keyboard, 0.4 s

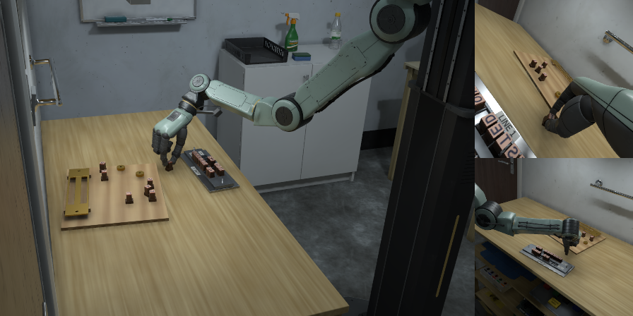R -188 739 1501, -10 99 -10, -71 -14 -69, 2, tips 20 41 149, 21 72 151, 8 52 89, -13 48 80. Base. Camera 774, 2 43 90, 100 -4 0

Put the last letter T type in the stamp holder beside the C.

> r2 x2 thumb 1 6 -3 index 1 -6 -2 middle 0 0 -4 ring 0 0 -5
